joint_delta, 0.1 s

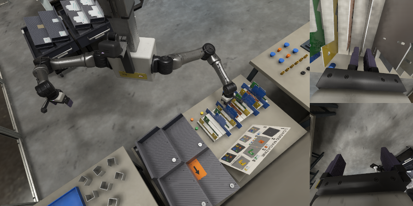R joints 113 68 -87 113 108 -109 49, 420 -361 451, 0 0 -100, 0 -100 0, 94. L joints 108 137 -120 98 72 -60 12, 83 736 88, 20 17 -97, 70 -71 3, 17. Torso joints 263. Base. Camera 779 378 1385, -42 -15 -89, -18 98 -8

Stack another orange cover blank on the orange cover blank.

L516491472479494517498483 B500500500
